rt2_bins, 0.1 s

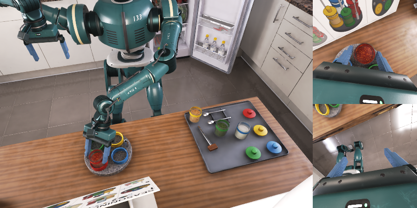R 298 -292 329, 0 0 -100, 0 -100 0, 110. L 622 -144 84, 48 -28 -83, -50 -87 0, 68. Base. Camera 1024 58 785, -68 6 -73, 10 99 -2

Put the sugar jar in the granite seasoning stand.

0 128 128 128 128 128 128 0 128 132 139 128 128 130 96 128 128 128
